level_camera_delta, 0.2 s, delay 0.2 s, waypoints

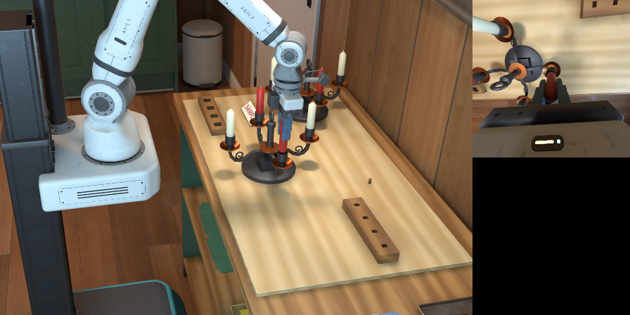R 140 806 1448, -1 100 3, 24 3 -97, 20. Base. Camera 998, 1 52 85, 100 -3 0

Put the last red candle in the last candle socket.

R500506500500500500496 B500500500
